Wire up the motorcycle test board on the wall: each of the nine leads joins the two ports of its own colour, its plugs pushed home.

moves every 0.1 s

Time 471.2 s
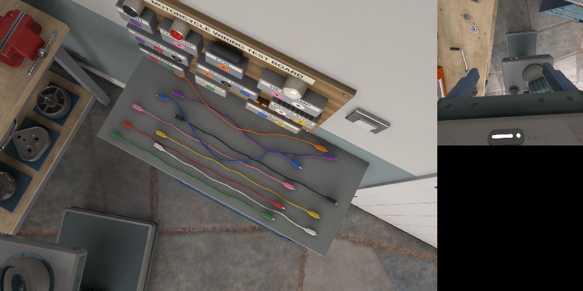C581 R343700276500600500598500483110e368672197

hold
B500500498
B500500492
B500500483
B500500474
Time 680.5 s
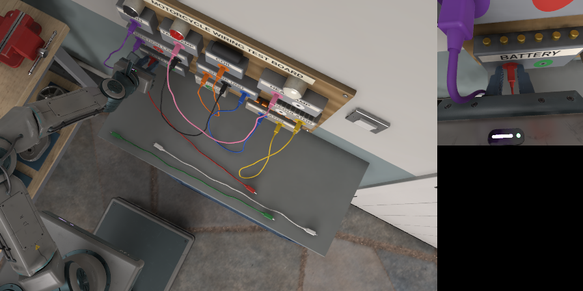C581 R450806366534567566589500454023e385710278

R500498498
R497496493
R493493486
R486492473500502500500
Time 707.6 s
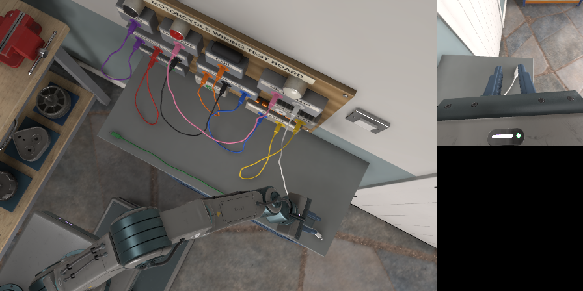C581 R571802243569567473463500407026e467704241

R519539484499517500500
R516542486500514500500
R511538490500509500500
R506527494500504500500
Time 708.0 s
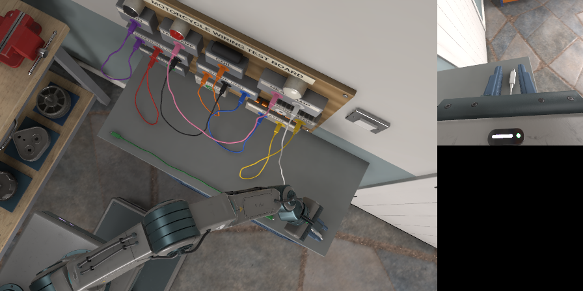C581 R578819237562567459445500417026e479720245

R501514498
R499505500
hold
hold
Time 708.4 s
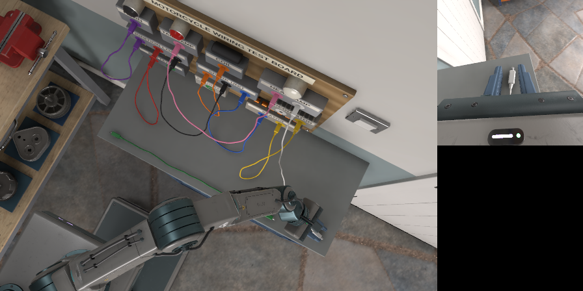C581 R579822237561567458444500417026e480723246

R500500500
R500505500
R499510501500501500500
R498516501
R498518501500501499500
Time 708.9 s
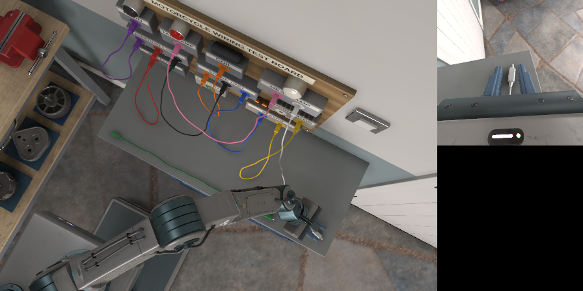C581 R578826237561567458443500418026e481726247

R499516500
R500512501
R500506500
hold
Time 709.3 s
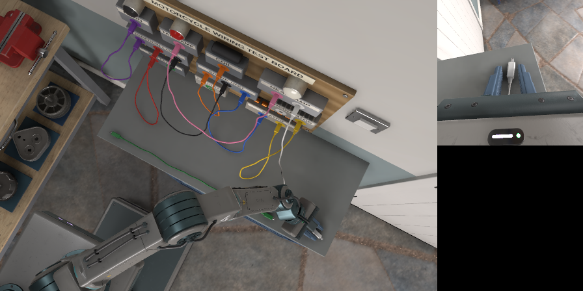C581 R578832238561567458443500418026e481730250

hold
R500499500500500500474
hold
R500500500
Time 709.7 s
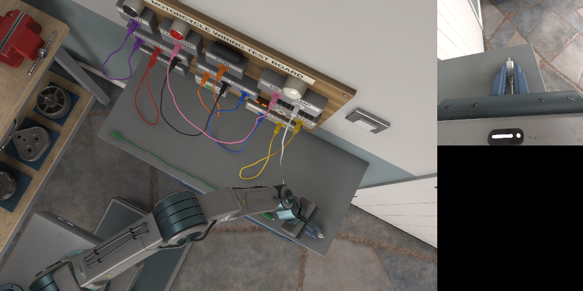C581 R578831238561567458443500418012e481730250

hold
hold
hold
hold
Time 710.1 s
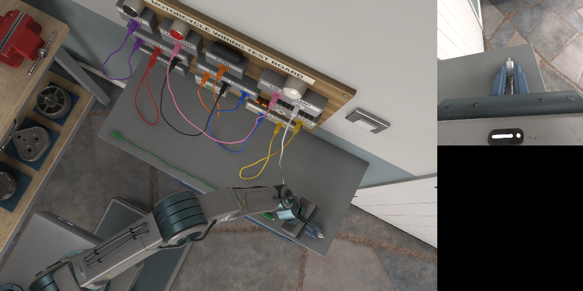C581 R578832238561567458443500418011e481730250

R500493500e500493494
R500483500500499500500
R500468499500496500500
R499458501500491500500
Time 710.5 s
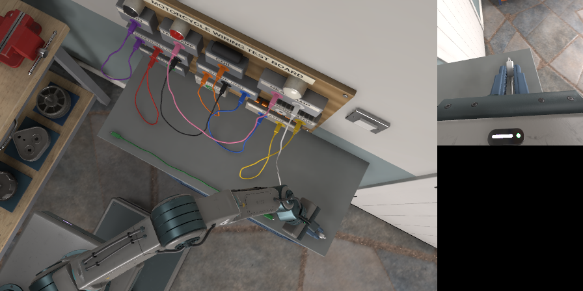C581 R578827237562567458444500417011e480724247

R496453503500486501500
R491455506500483501500
R481462511500482500500e470460491
R471469517500481500500
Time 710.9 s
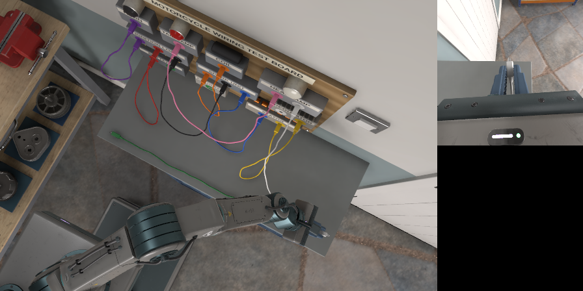C581 R574806240570567474466500406011e470707243

R463477520500481501500
R461481521501481501500
R461483520501482501500
R461483520500481501500
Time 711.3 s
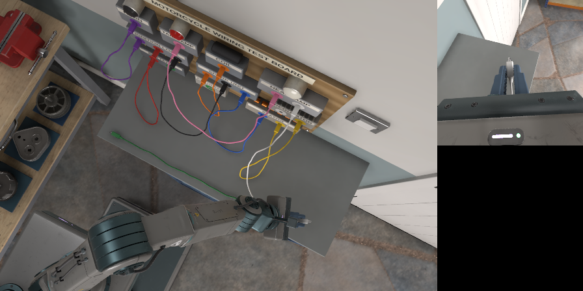C581 R558797249574567495493500400011e457693237

R461483521500481501500
R461483522500481500500
R462482522500481500500e480481464
R462482522500480501500e481483462
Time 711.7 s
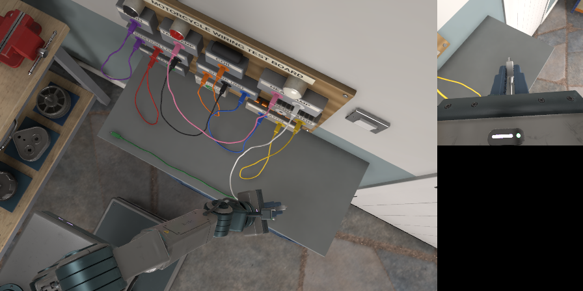C581 R541790257572567515520500402011e448684223

R462481522500480501500e481486464
R462481523501480500500e481488468
R464482527501480500500e483491472
R469483531500481500500e489495477
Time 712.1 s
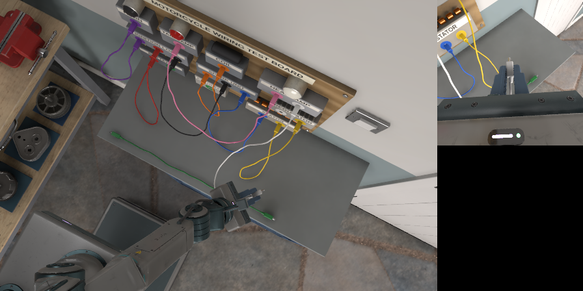C581 R525782267565567535547500412011e440678209

R482485538500481501500e501501484
R496487544501480501500e516506490
R510492546501480501500e531513494
R520497544501480500500
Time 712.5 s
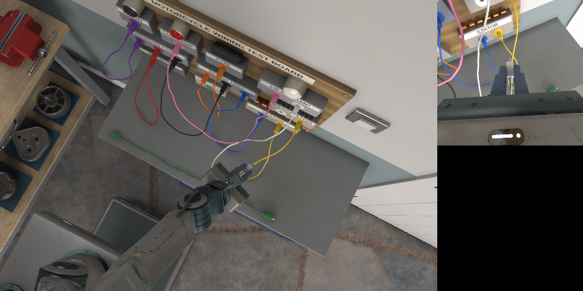C581 R521777283553568551569500428011e444680205

R525499543501480500500
R527499542500481500500e534520518
R528500542500485500500e528519527
R527500540500489499500e523518531
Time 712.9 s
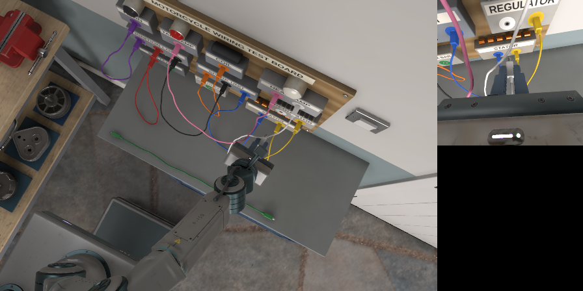C581 R532777301537568563586500449011e459688212

R521500530500494499500e515513528
R513499519501497500500e507508520
R505499509e503504509
R502499502e501501502
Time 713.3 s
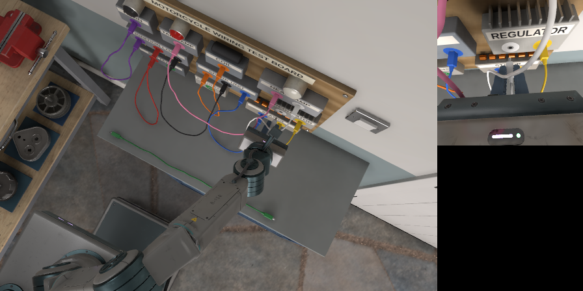C581 R538777311533568565589500454011e463692221

hold
hold
hold
hold
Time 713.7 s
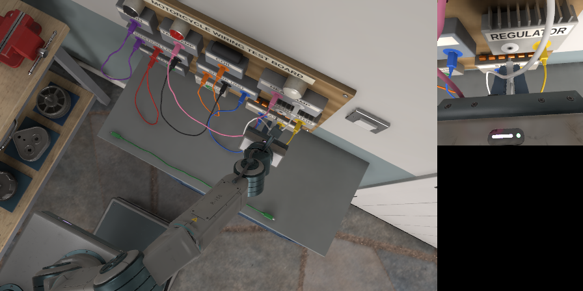C581 R538777311533568565589500454011e463692221

hold
hold
hold
hold
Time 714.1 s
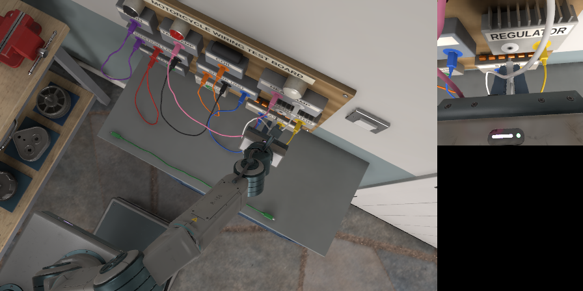C581 R538777311533568565589500454011e463692221

hold
hold
R503497504
R507495508
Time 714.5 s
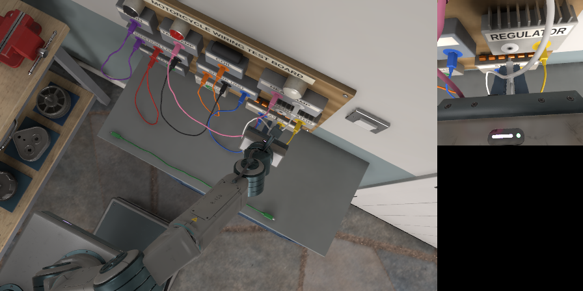C581 R539776311533568565589500454011e463692221

R507496510
R506498509
R504500508
R503500509500500499500
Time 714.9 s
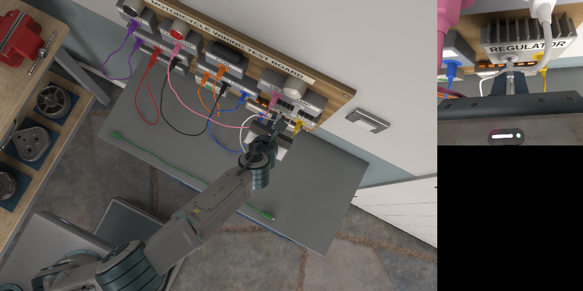C581 R541775314533568565589501454011e463694225

R504500511
R504501514501500499500
R505501517
R505501518502499499500
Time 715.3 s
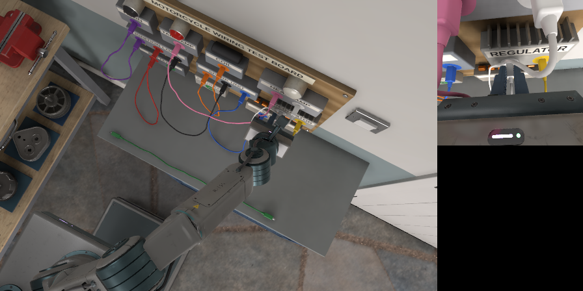C581 R542775316534568565589500454012e463695228

hold
R505500517
R503500515
hold
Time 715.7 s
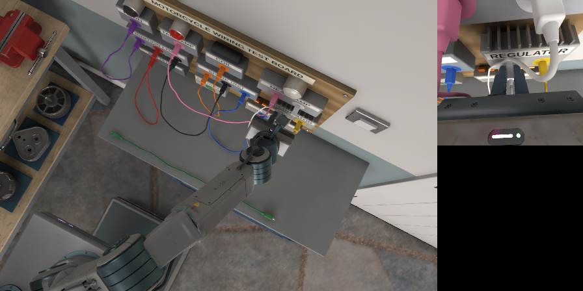C581 R542775317534568565589500454011e464695229

hold
hold
hold
hold
R502500507501500500500
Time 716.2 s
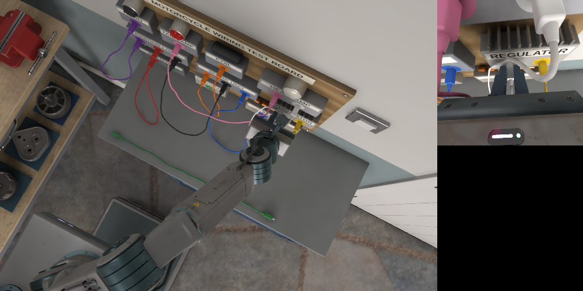C581 R542775317534568565589500454011e464695229

R501499500
R500499499500500500500
R500499499500500500500
R500499499
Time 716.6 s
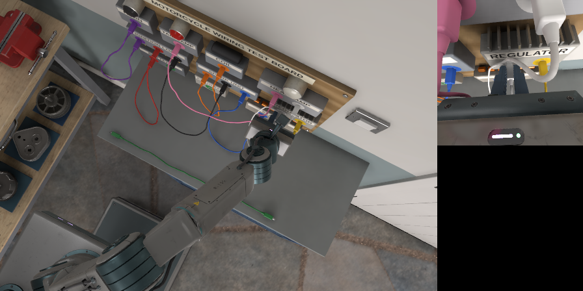C581 R542775317534569565589500454011e463694229

R500499500
R500499499500500500512
hold
hold
